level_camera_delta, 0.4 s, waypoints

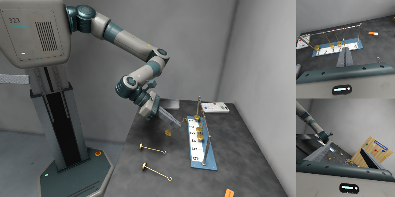R -345 152 384, 99 7 9, 11 -40 -91, 128. L 119 423 556, 78 61 -13, -18 2 -98, 2. Camera 541, 0 47 88, 100 0 0

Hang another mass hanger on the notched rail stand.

R500500500500500500500 L546505441491498453498
